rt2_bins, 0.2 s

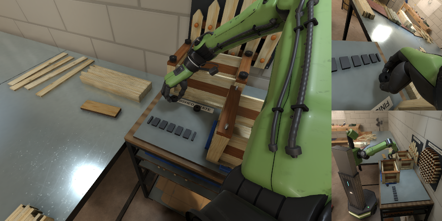R 487 -350 932, 4 0 -100, 36 93 2, 24, tips 15 26 124, 24 65 125, 6 64 125, -10 42 56. Base. Head -35 47. Camera 115 -46 1367, 56 -39 -73, -58 -82 0

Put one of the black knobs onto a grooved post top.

0 128 128 131 128 128 128 232 128 128 128 128 128 128 128 128 128 128 128 128 128 128 128 128 128
